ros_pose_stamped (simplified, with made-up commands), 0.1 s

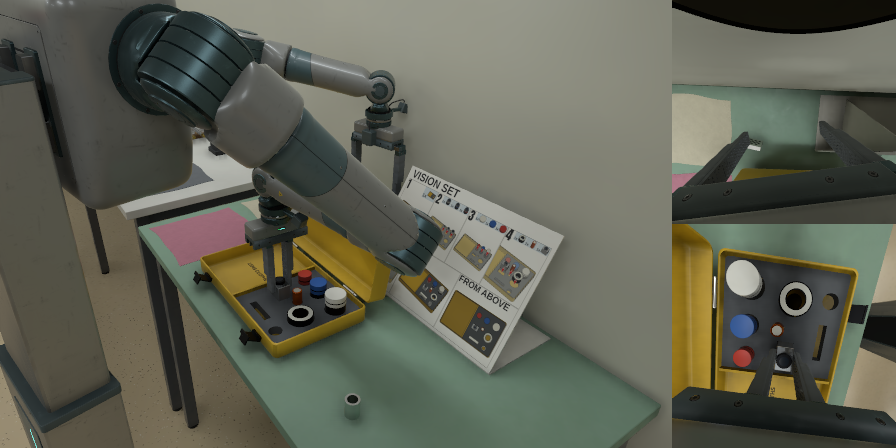R 357 -9 58, 0 -1 -100, -98 19 0, 29. L 722 29 176, 0 0 -100, 0 -100 0, 128. Base. Camera -258 -808 743, 62 63 -47, 71 -70 1
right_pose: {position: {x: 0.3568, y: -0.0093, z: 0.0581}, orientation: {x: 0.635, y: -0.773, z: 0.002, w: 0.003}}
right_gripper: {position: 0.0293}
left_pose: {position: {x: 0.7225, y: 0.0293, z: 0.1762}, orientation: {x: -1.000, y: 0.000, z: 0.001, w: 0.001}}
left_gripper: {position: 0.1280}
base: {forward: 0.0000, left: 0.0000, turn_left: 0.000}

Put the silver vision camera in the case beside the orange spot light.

right_pose: {position: {x: 0.3568, y: -0.0096, z: 0.0513}, orientation: {x: 0.635, y: -0.773, z: 0.002, w: 0.003}}
right_gripper: {position: 0.0000}
left_pose: {position: {x: 0.7224, y: 0.0291, z: 0.1762}, orientation: {x: -1.000, y: 0.000, z: 0.001, w: 0.001}}
